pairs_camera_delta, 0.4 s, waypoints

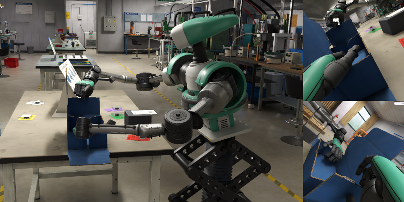R -307 13 1691, -17 94 -31, -1 -31 -95, 28, tips 16 17 106, 16 77 107, 7 44 75, -10 40 66, -21 39 60. L -243 174 1494, 4 76 65, 27 62 -74, 0, tips 66 -96 79, 23 -80 105, 5 -84 111, -13 -79 106, -32 -68 91. Base. Camera 494, 3 -98 -20

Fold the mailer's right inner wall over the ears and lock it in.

R: position x=-15 y=+11 z=+58 rotation rx=+4.3 ry=-1.0 rz=-2.8 grip=+1 thumb thumb_x=+0 thumb_y=+0 thumb_z=+0 index index_x=-1 index_y=+0 index_z=+0 middle middle_x=+0 middle_y=+0 middle_z=+0 ring ring_x=+0 ring_y=+1 ring_z=+0 little little_x=+1 little_y=+0 little_z=+0 | L: position x=+1 y=+18 z=+5 rotation rx=+0.7 ry=+0.3 rz=-0.7 thumb thumb_x=+0 thumb_y=+1 thumb_z=+1 index index_x=+0 index_y=+0 index_z=+0 middle middle_x=+0 middle_y=+0 middle_z=+0 ring ring_x=+0 ring_y=+0 ring_z=+0 little little_x=+0 little_y=+0 little_z=+0 | base forward=+0 left=+0 turn_left=+0.1
